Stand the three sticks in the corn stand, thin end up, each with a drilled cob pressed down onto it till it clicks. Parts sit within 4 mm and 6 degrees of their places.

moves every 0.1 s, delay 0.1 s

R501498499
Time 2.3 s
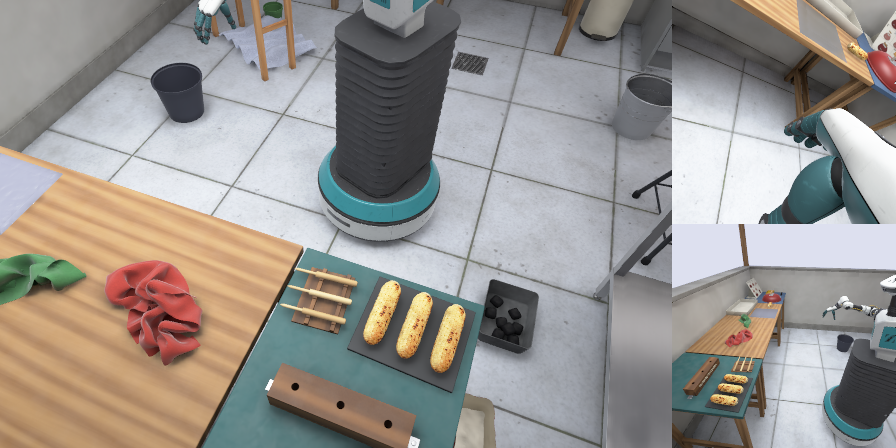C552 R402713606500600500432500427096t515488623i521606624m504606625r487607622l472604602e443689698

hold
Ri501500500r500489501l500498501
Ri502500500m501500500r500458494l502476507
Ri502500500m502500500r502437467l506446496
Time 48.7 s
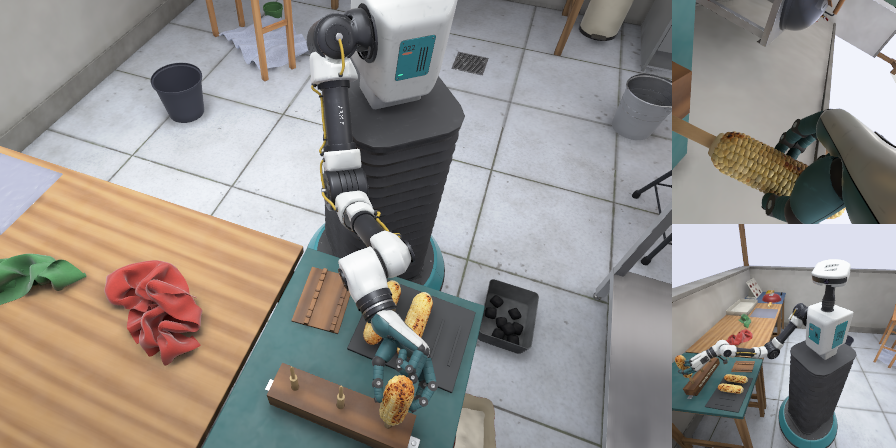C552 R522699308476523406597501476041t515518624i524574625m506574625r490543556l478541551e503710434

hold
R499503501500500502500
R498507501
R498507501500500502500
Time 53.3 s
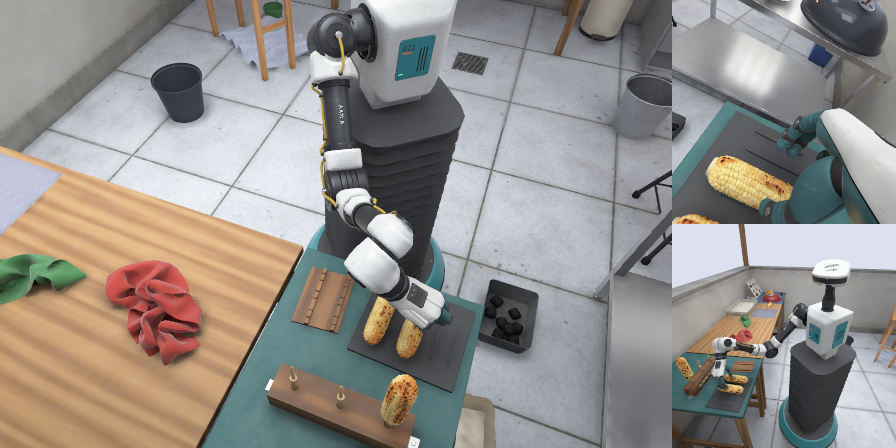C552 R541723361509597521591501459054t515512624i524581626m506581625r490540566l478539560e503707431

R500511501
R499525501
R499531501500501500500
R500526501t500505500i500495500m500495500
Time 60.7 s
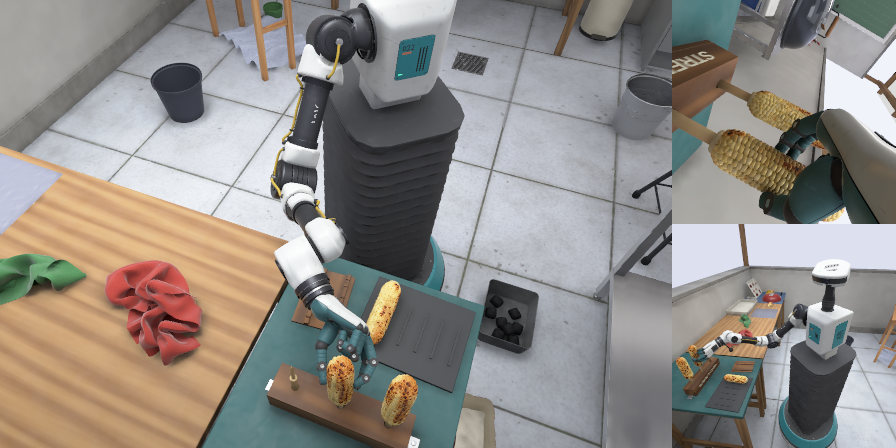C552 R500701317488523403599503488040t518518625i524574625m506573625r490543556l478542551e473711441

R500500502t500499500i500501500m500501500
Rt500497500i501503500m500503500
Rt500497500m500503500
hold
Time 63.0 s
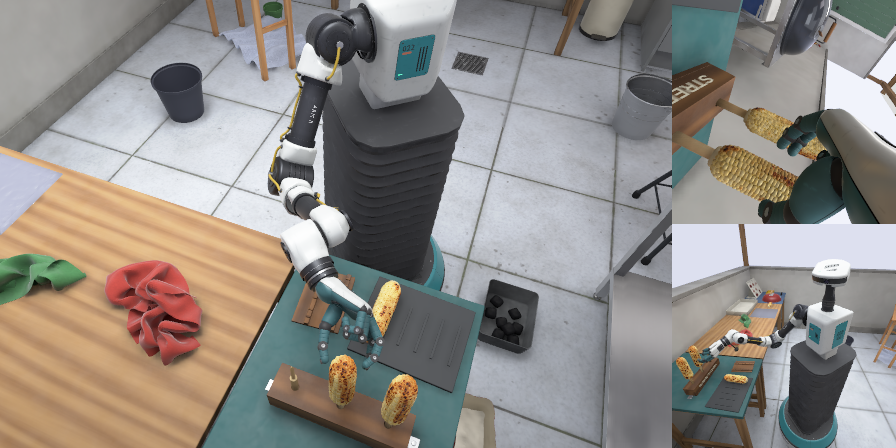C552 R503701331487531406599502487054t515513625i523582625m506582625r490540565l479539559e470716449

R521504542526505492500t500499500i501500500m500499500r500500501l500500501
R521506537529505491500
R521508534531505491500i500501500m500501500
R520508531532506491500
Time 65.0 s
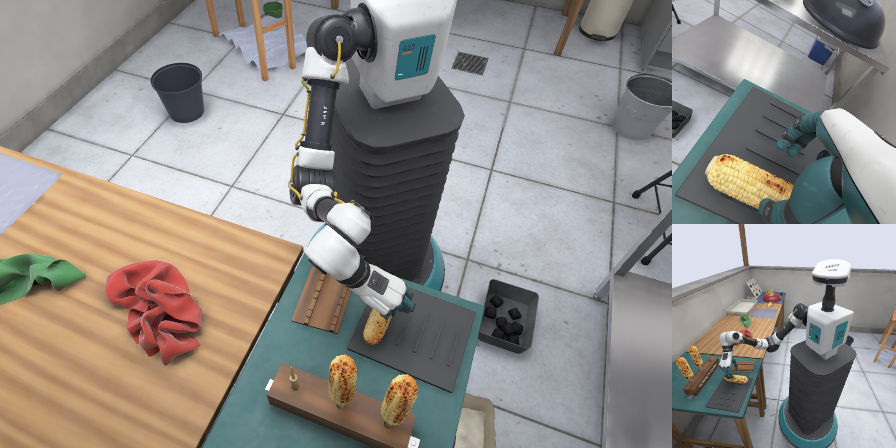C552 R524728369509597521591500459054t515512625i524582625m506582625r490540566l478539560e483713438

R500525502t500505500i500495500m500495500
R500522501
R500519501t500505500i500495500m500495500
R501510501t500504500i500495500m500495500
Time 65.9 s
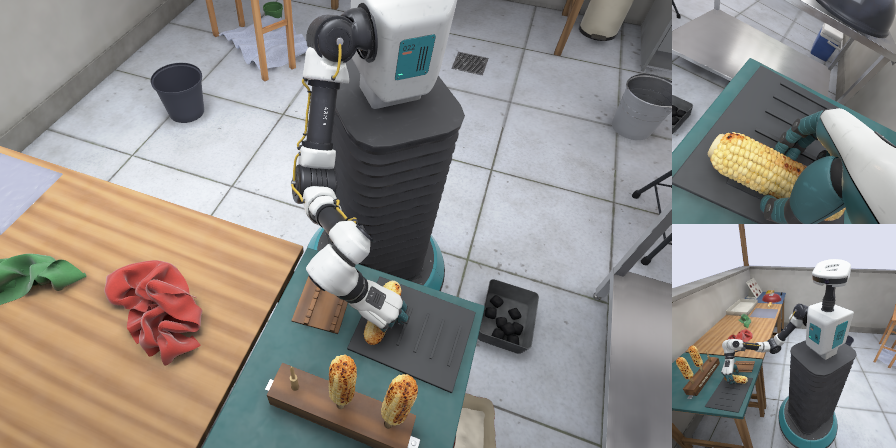C552 R524739369509597521591500459042t515517624i524574625m506574625r490540565l479539559e484715442

Rt504539487m499482494r500500497l501500497
Rt504540486i498479494m499480493r500500497l501500498
Rr500500497l500500498
Rr500500497l500500498
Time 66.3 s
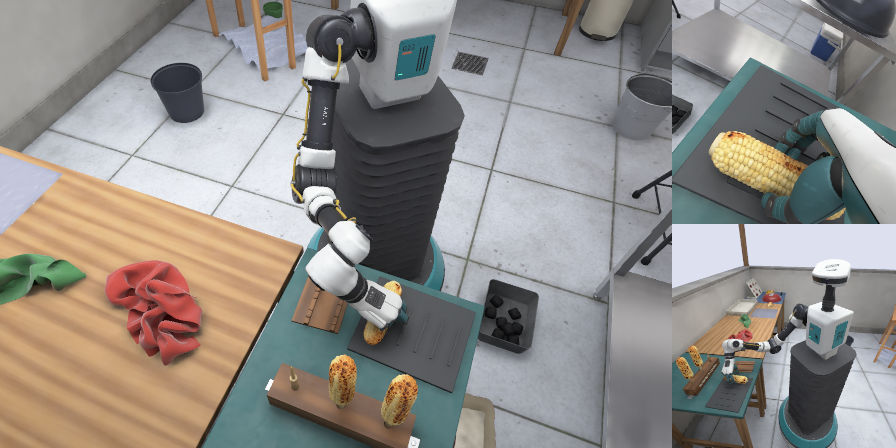C552 R524739369509597521591500459041t515518624i524574625m506574625r490540561l479540556e484715442

R501496501
R501487501i498480495r500501497l500501498
R500474500499500500500
R496459497496500502500m500481493l500501498
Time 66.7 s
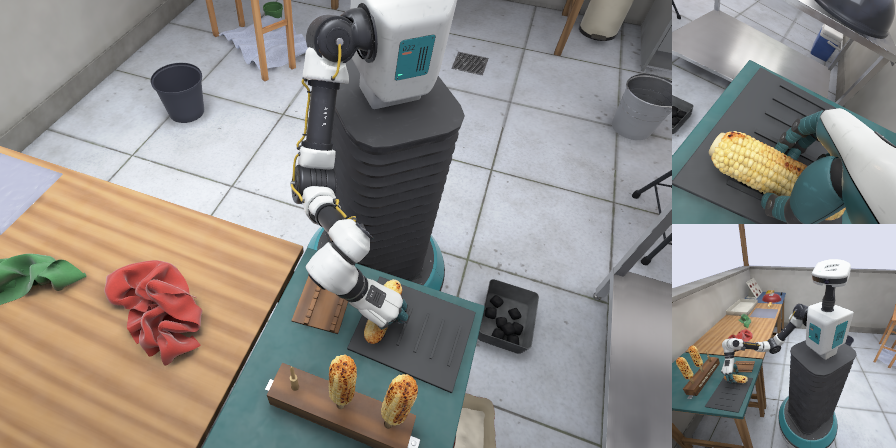C552 R524735369509597520591500459041t515518624i524574625m505574625r490541558l479540553e484714441

R491450494493500504500r499501498l500501498
R486448490487501507500
R482452486483501509500
R478457483480501510500r500502499
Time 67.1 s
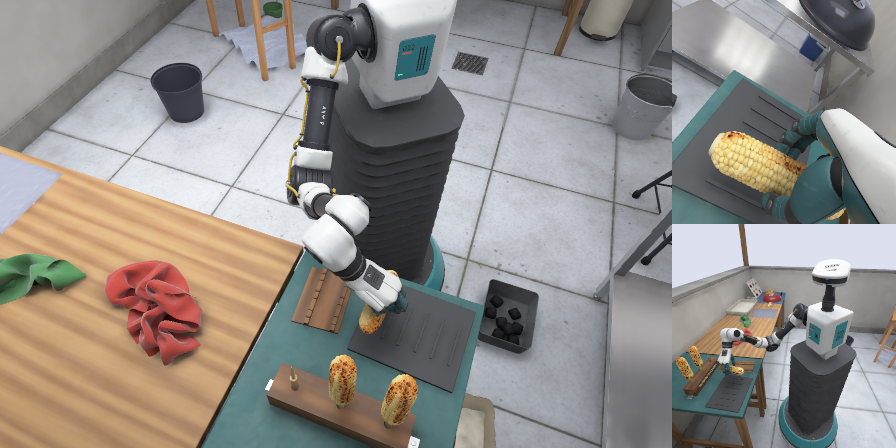C552 R518716364501600504591501458041t515518624i524574625m506574625r490541556l478541551e481710435

R475459480478501511500
R473463479477501512500
R472466477476501513500
R472470477475501513500
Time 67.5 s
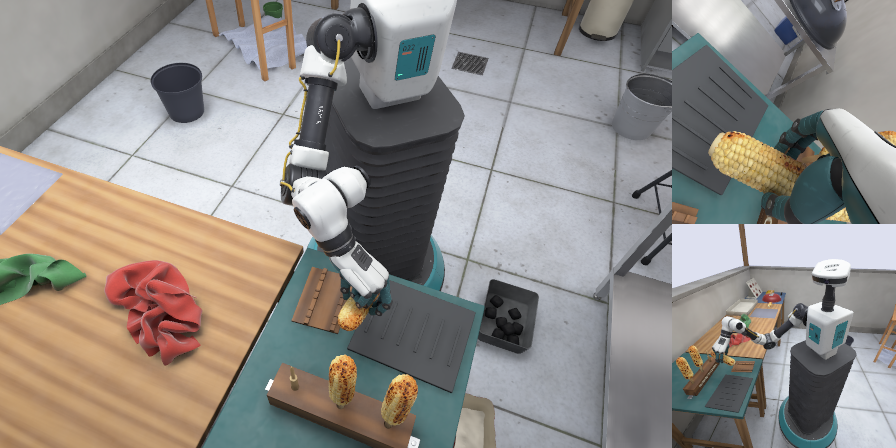C552 R506701353485595472590502456041t515518624i524574625m506574625r490543556l478541551e478706432

R471471476474501513500
R471474476474501514500
R471477476473501514500
R471481476473501514500
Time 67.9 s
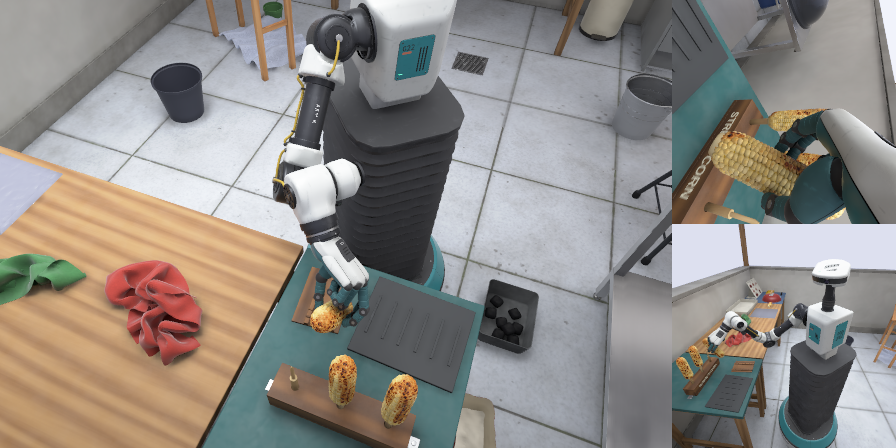C552 R493690341468574441589502454041t516518624i524574625m506574625r490543556l478541551e473706434

R472484475472501514500
R475489476472502514500
R478494478473502514500
R484500482478501512500
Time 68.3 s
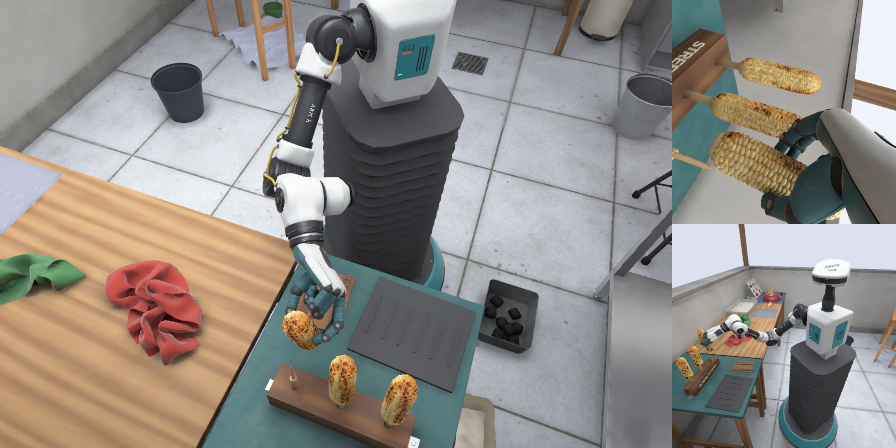C552 R482685330455539419588501452041t516518624i524574625m506574625r490543556l478541551e468710441

R490505487484500508500
R496505493491500504500
hold
hold
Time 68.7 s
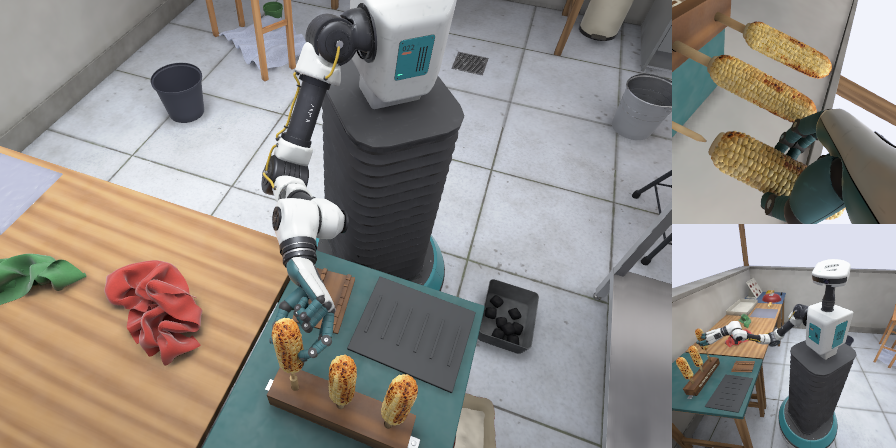C552 R479686326453523415587500452040t516518624i524574625m506574625r490543556l478541551e467712444

hold
R500500501499500501500
R499502501
R499505501
R499505502
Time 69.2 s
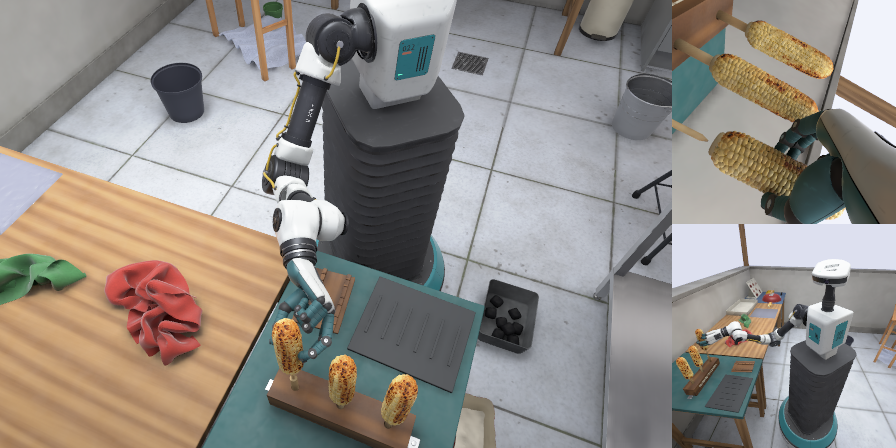C552 R478687326453522415587500452040t516518624i524574625m506574625r490543556l478541551e467713445

R500506502
R501507502
R501510501
R501512501
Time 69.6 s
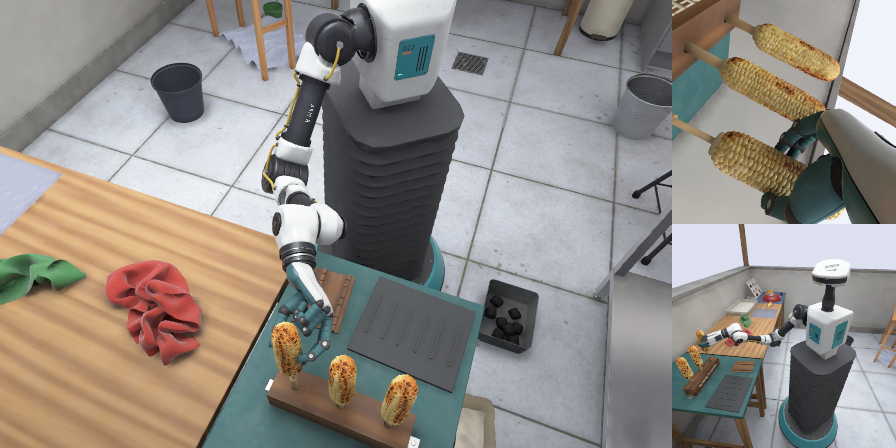C552 R478691326453522415587501451040t516518624i524574625m506574625r490543556l478541551e467714447

R501514501
R501515502
R501514502
R501512502
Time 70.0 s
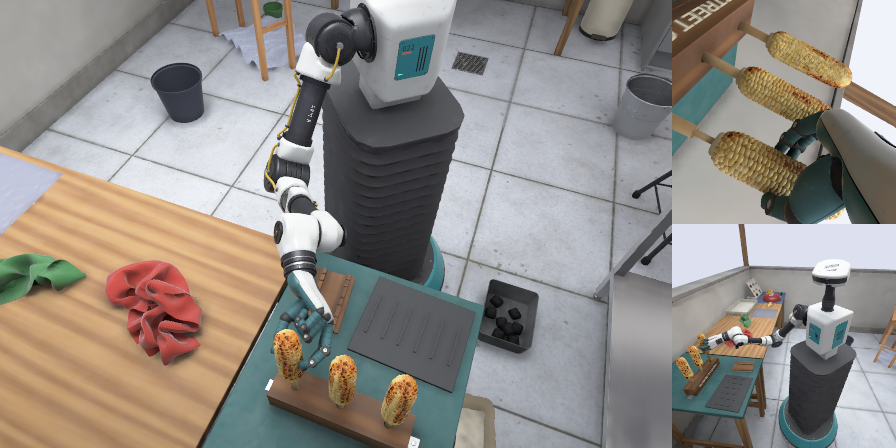C552 R478698326453522415587500452041t516518624i524574625m506574625r490543556l478541551e468716450

R501511501
R501508501
R501505501
R500506502
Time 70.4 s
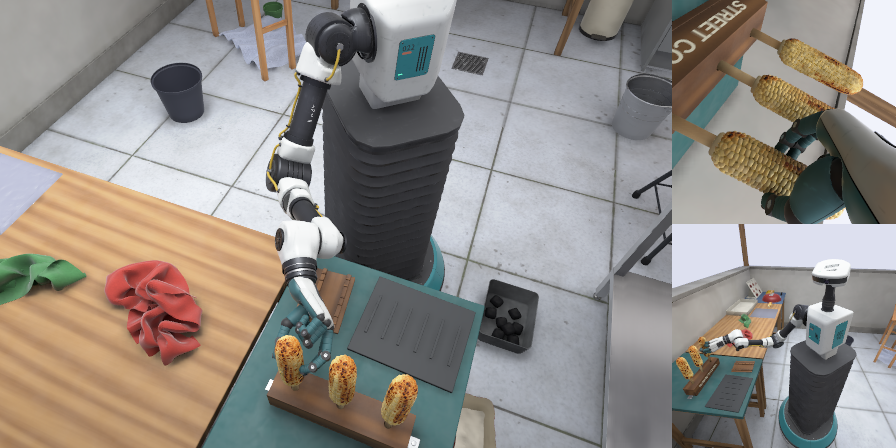C552 R478702326453521415587500452040t515518624i524574625m506574625r490543556l478541551e468717451

hold
R500504501
R500500500
R500496500
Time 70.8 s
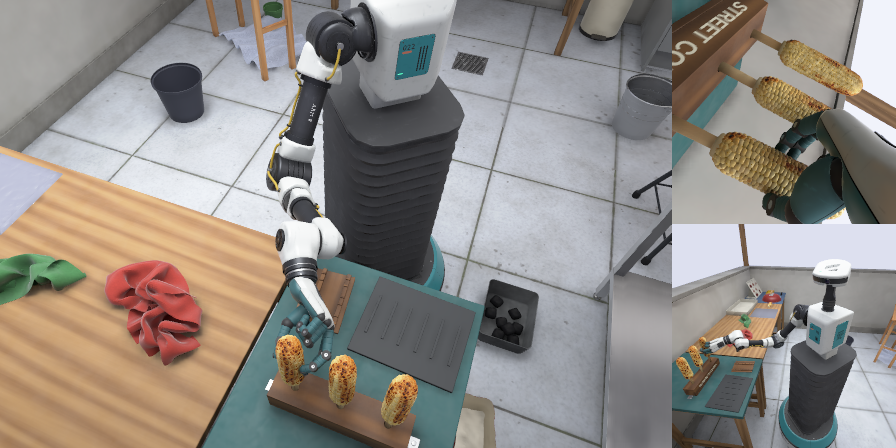C552 R478702326453521414588500452040t514518624i524574625m506574625r490543556l478541551e468717451

R500491501
R500487501
R501487502
hold
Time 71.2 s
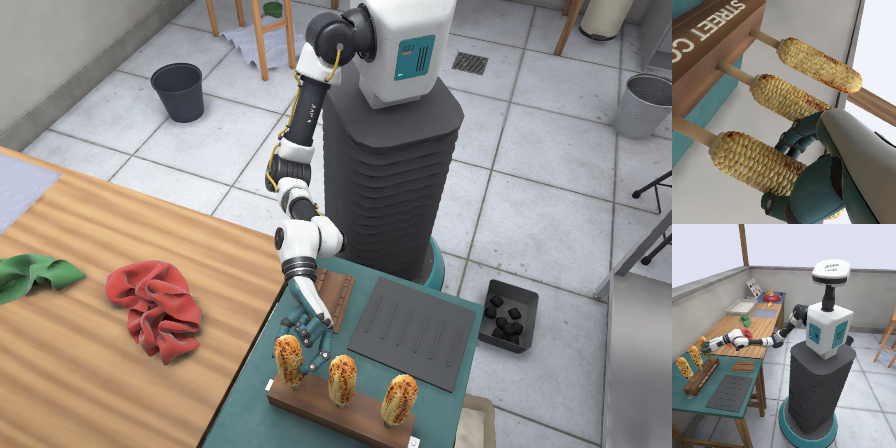C552 R478700326453522415587501451041t516518624i524574625m506574625r490543556l478541551e468716450

hold
hold
R500502500500500502500
R499506499500500504500
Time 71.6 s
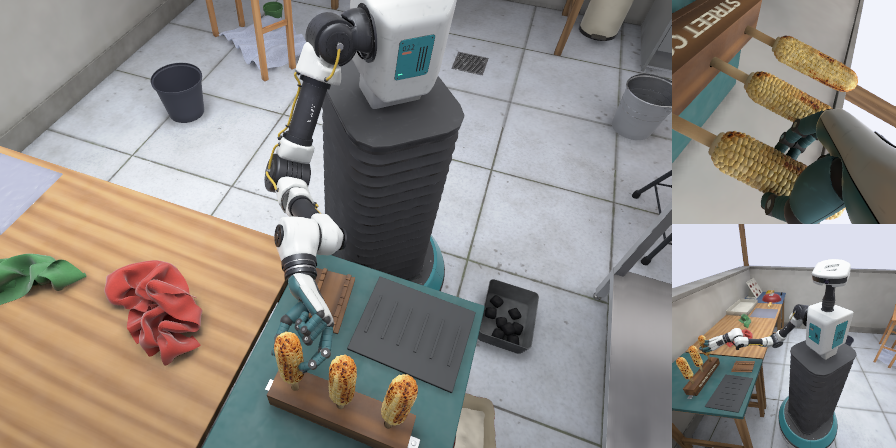C552 R478699326452522415587501452041t516518624i524574625m506574625r490543556l478541551e468716450

R499507500
R500504501t502531491i498484496m500485495
Rt500511498i499494499m500495499
R501500501t500499500i500501500m500501500
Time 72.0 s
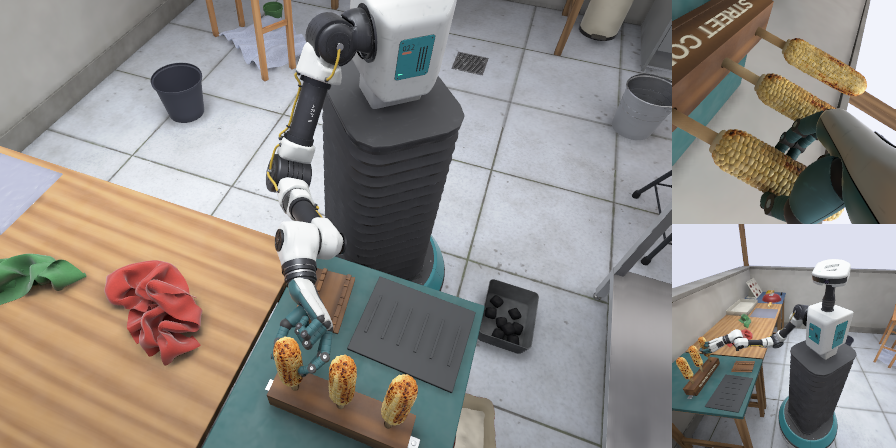C552 R478702325452520415587503452041t517518624i524574625m507574625r490543556l478541551e468716451

Rt500497500i500503500m500503500
Rm500503500
Rt500499500
Rm499500500
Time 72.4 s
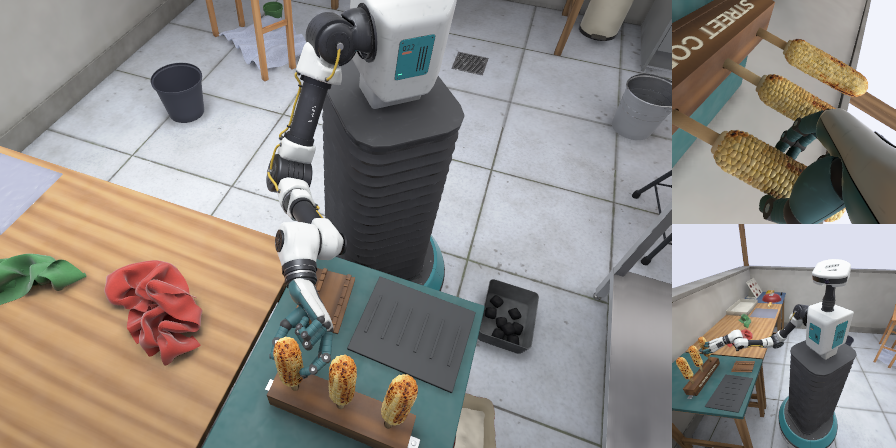C552 R478702325452521415587504452047t516515624i524577625m506577625r490543556l478541551e469716450

Rt499502500r500497510l501498508
Rt499504500i500499500m500499500r500498507l501498506
Rt499503500
Rt499497500i500504500m501504500r500500502l500500502
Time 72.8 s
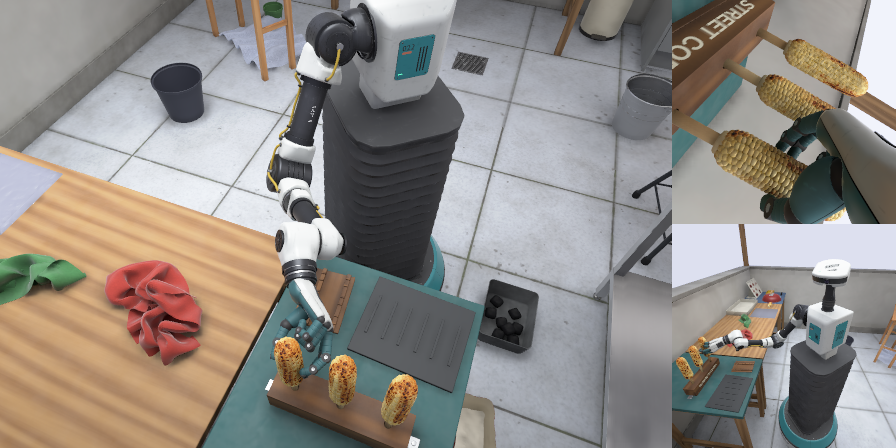C552 R478702325452520415587504452045t516517624i524577625m506577625r490541563l479539557e469716451

Rt499493500i500506500m500507500r500500502
Ri500506500r500500502l500500502
Rt500496500r500500502
hold
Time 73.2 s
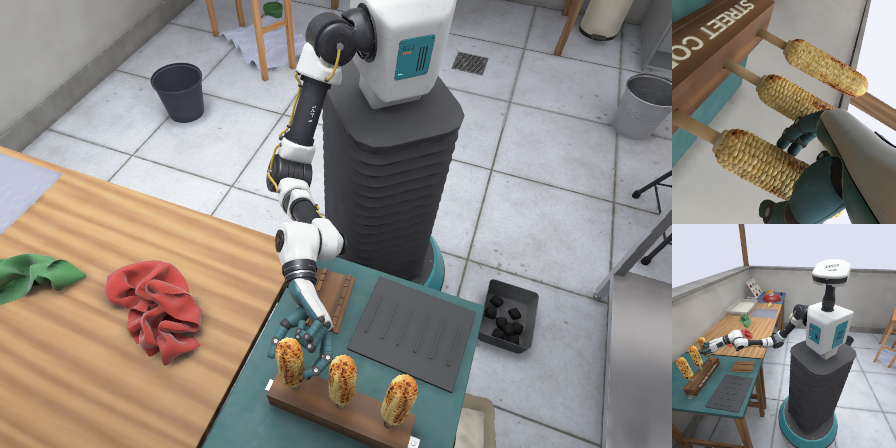C552 R478702325452520415587504452058t515510624i524583625m506583625r490541565l479539559e469716451

hold
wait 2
R503497500501500499500
R506496500503500498500t500506500i500495500m500495500
R506496500
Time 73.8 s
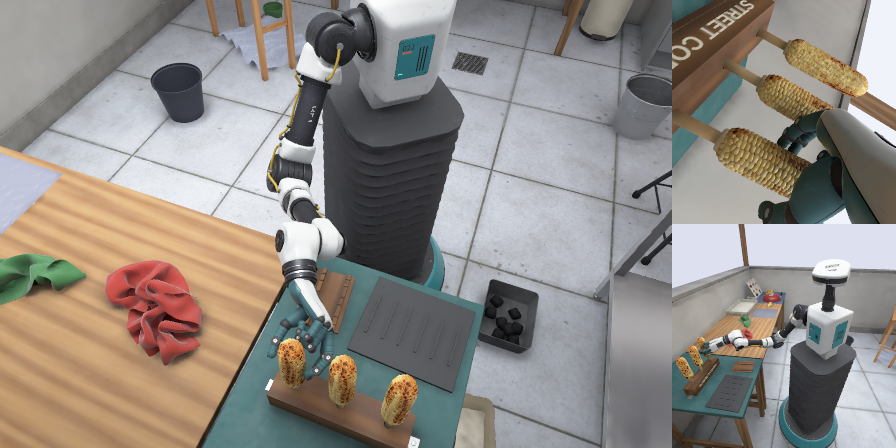C552 R478702325452522415587503452058t515510624i524584625m506584625r490540566l479539559e470716450

R503497501i500495500m500495500
Rt500504500i500495500m500495500
Rt500504500i500495500m500495500
Rt500504500i500495500m500495500
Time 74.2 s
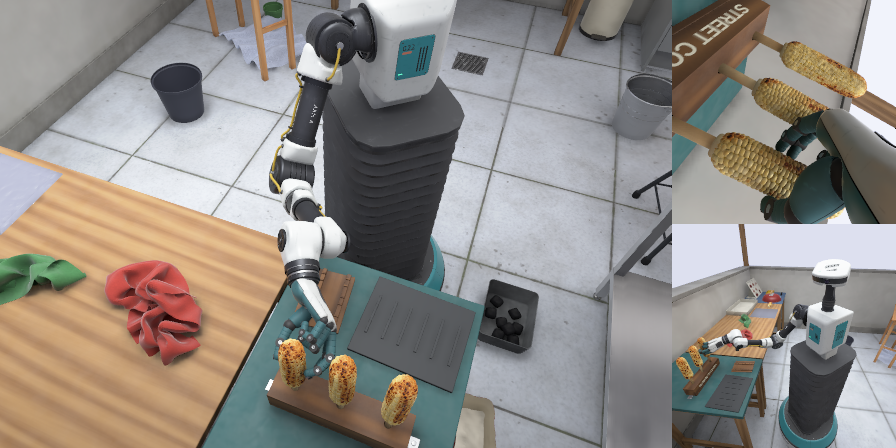C552 R479702325452524415587503452046t515516624i524577625m506577625r490540566l479539559e470716449

Rt500501500i500499500m500499500
Rt501515497i499493499m500494498r500500499l500500499
Rt502530492i498486497m500487495r500500497l500500497
Rt504540486i498480495m500481493l501500497
Rt504538487r500500497
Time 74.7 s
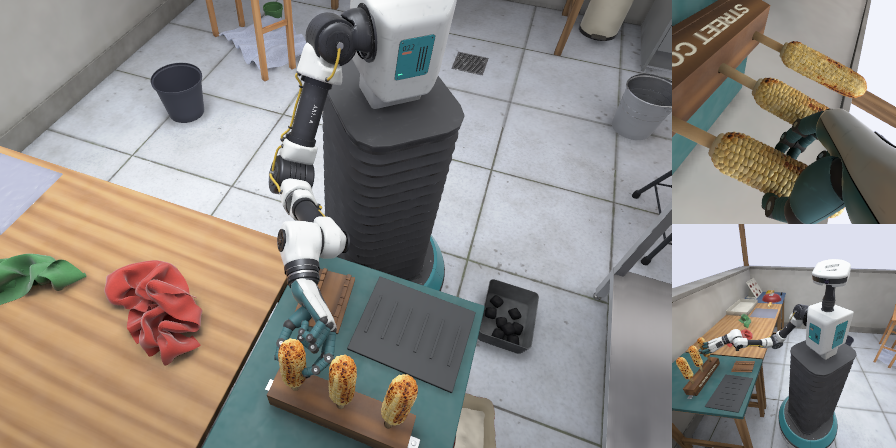C552 R479702325452524415587503452041t515519624i523575625m506575625r490540564l479539557e470716449

Rt504539486i498479494m499480493r500500497l501501498
Rl501500498
Rr500500497l500500498
Rr500500497l500500498
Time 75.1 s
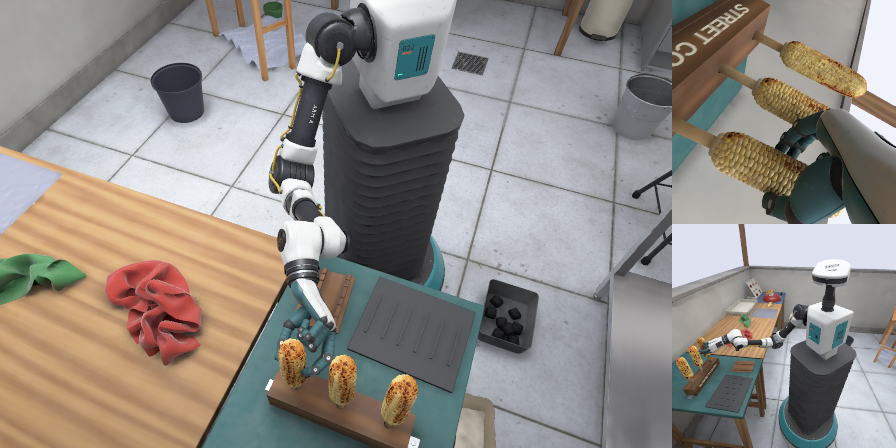C552 R479702325452524415587503452041t515519624i523574625m506575625r490540561l479540555e470716449

hold
Rr500501497l500501498
hold
hold
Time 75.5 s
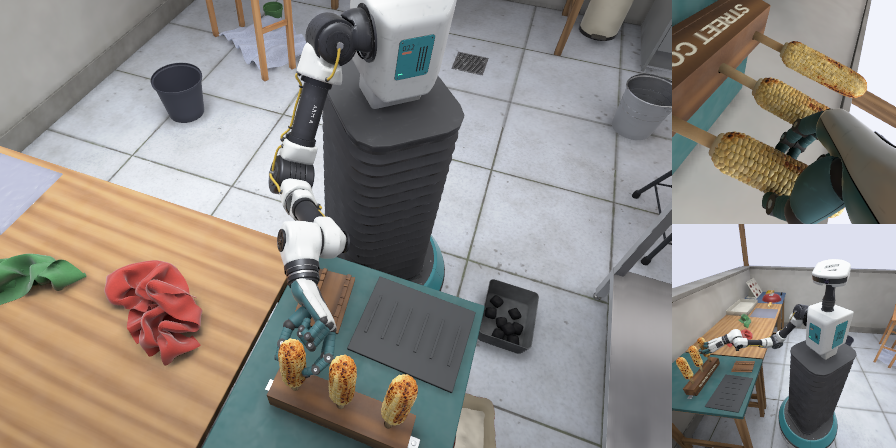C552 R479702325452524415587503452041t515519624i523574625m506575625r490541557l479541552e470716449

Rr499501499l500501499
hold
hold
R501494501r500502499
R500490501
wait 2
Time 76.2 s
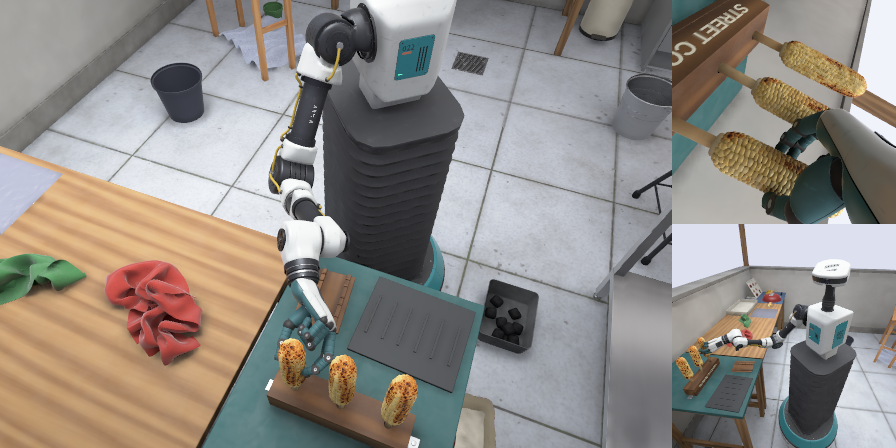C552 R479700325452524415587503452040t515519624i523574625m506575625r490543556l478542551e470716448

R501497502
hold
hold
R498500503498500500500
R496503505496500501500
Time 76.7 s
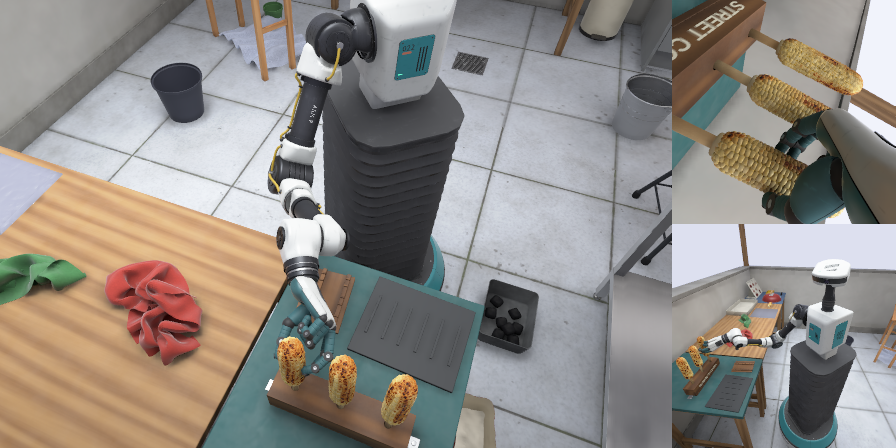C552 R479700325452523415587503452040t515519624i523574625m506575625r490543556l478542551e469716449

R497504505
R499503503t502530491i499484496m499485495
Rt500510498i500494499m500495499
Rt499499500i500501500m500501500
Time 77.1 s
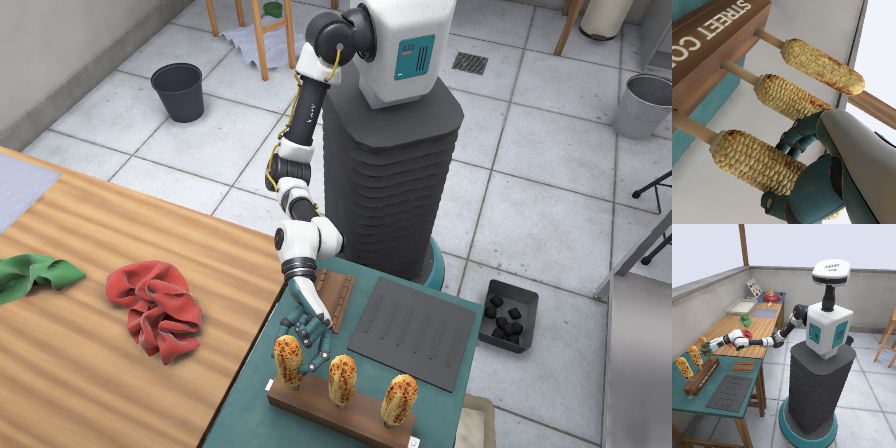C552 R478702326452520415587502452041t516518624i524575625m506575625r490543556l478542551e468716451

R501499501t499497500i500503500m500503500
Rm500503500
hold
Rm501500500
Rt500504500i500499500m500499500r500497510l501497508
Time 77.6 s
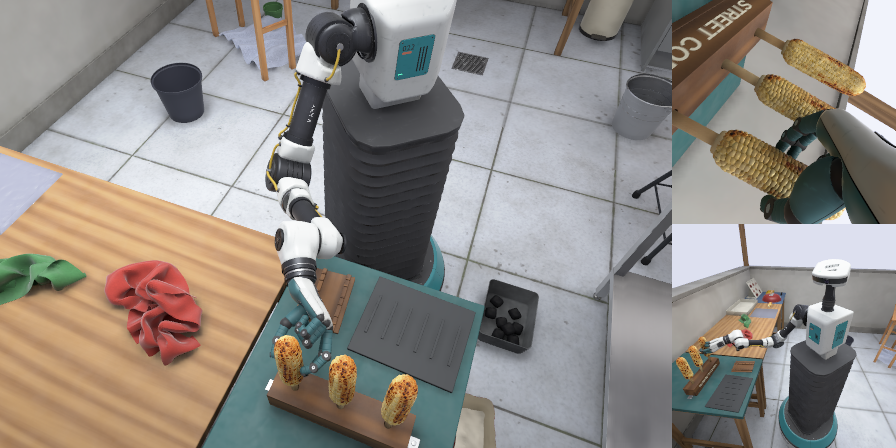C552 R478702326452520415587502452047t515516624i524578625m506578625r490543556l478542551e468717451

Rt500506500i500498500m500498500r500498507l501498505
Rt500504500l500499504
Rt500497500i500503500m500503500r500500502l500500502
Rt500492500i500506500m500506500r500499503
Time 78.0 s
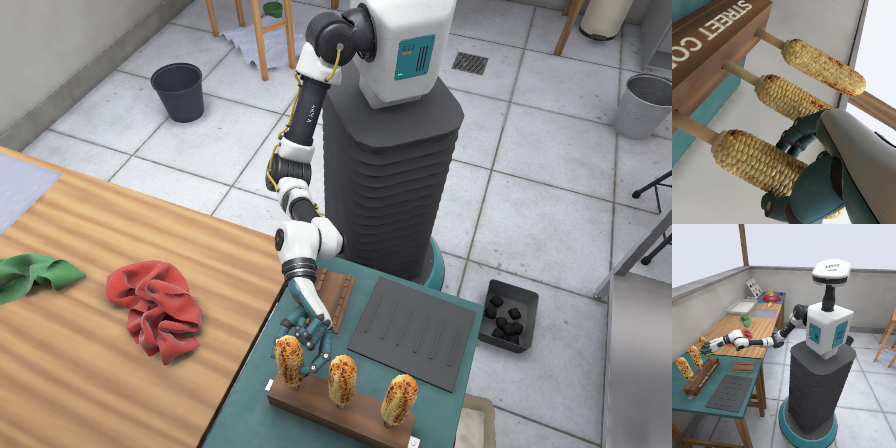C552 R478702326452521415587502452046t515517624i524578625m506578625r490541563l478539557e468717451

Rt500492500i500506500m500507500
Rm500504500l500500501
Rt500498500
hold
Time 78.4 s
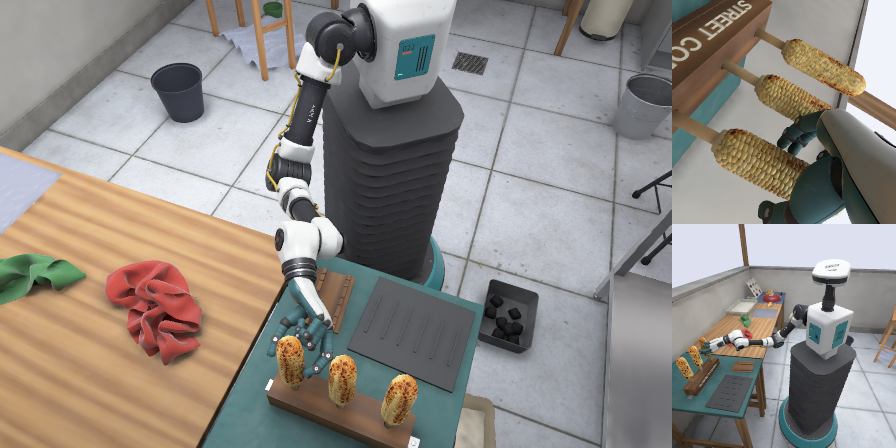C552 R478702326452521415587502452059t515510624i524584625m506584625r490540566l478539559e468717451

hold
hold
hold
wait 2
R504497501
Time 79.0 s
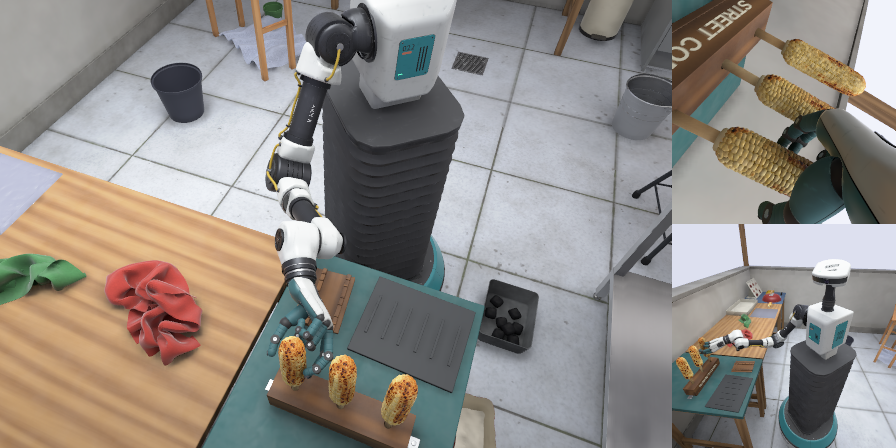C552 R478702326452521415587502452059t515510624i524584625m506584625r490540566l478539559e468717451

R507497500501500500500t500505500i500495500m500495500
R507497500
R503497501501500500500t500505500i500495500m500495500
Rt500504500i500495500m500495500
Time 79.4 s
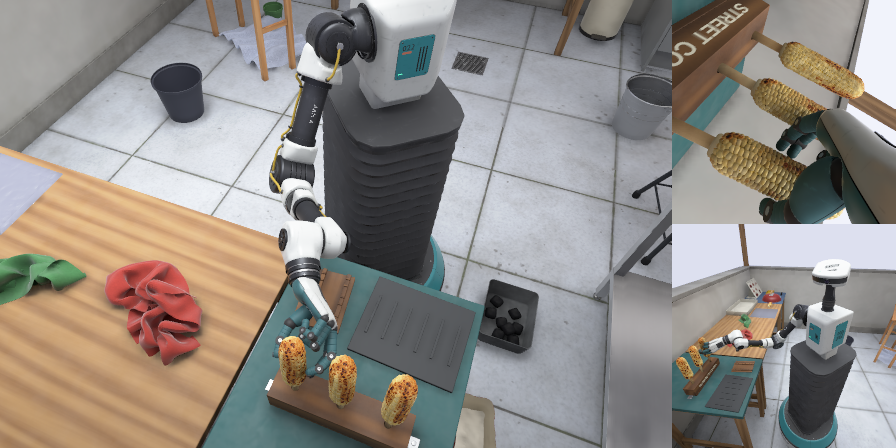C552 R480702326452522415587503452050t515514624i524579625m506579625r490540566l478539559e470717450

Rt500504500i500495500m500495500
Rt500504500i500495500m500495500
Rt500499500i500498500m500495500
Rt501514498i499494499m500494498r500500499
Rt502529493i499487497m500488496r500500497l501501498
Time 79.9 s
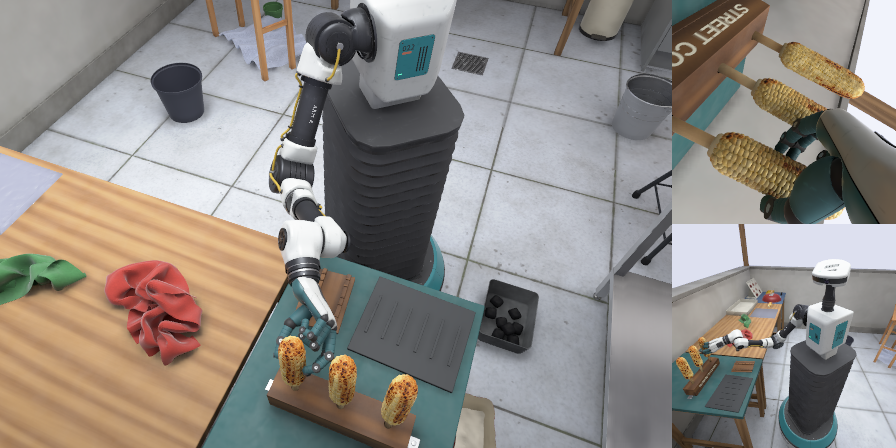C552 R479702326452522415587503452045t515515625i524575625m506574626r490540566l478539559e470717450

Rt503542486i498482495m499483493
Rt503539487r500500497l501501497
Rt504540486i498480495m499480493r500500497
R501498501l500500498
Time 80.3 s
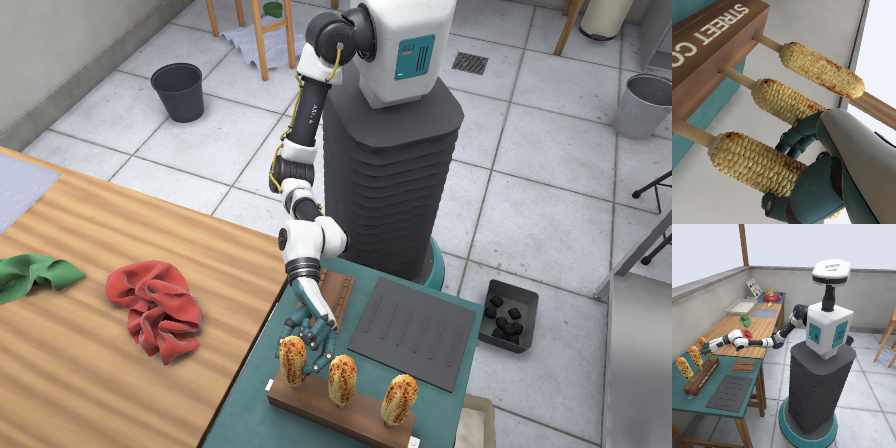C552 R479702326452522415587503452041t515518624i523574625m506574625r490540562l479540556e470717450

Rr500500497l500500498
hold
Rr500501497l500501498
hold
Rr500501498l500501498
hold
